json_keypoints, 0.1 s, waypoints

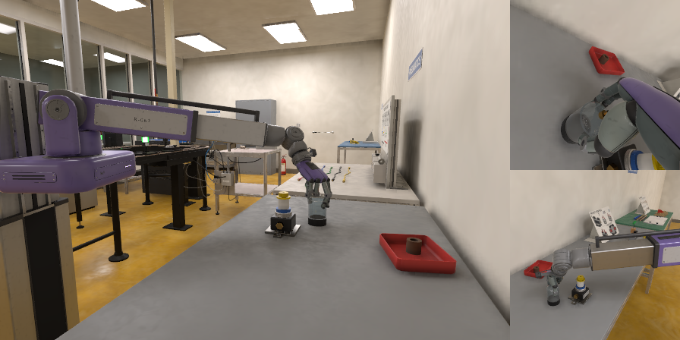R 781 97 73, 0 0 -100, 61 -79 0, 50, tips 15 13 122, 24 79 123, 6 78 123, -8 30 72, -17 31 63. Base. Camera 642 -842 312, -7 99 -14, 100 7 -1
{"arm": {"points": [780.4, 97.0, 192.8, 759.3, 124.5, 72.7, 802.2, 69.0, 72.9], "thumb": [15.3, 13.4, 122.3], "index": [23.8, 78.7, 123.0], "middle": [6.3, 78.5, 123.0], "ring": [-8.2, 29.7, 72.5], "little": [-16.5, 30.5, 63.3]}, "base": [0.0, 0.0, 0.000]}

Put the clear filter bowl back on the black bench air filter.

{"arm": {"points": [779.3, 95.8, 231.1, 759.2, 114.4, 111.0, 799.4, 76.1, 111.1], "thumb": [17.3, 42.3, 114.4], "index": [22.8, 63.6, 121.0], "middle": [5.4, 62.4, 119.1], "ring": [-8.0, 28.1, 65.0], "little": [-16.1, 30.8, 58.3]}, "base": [0.3, 0.6, 0.000]}
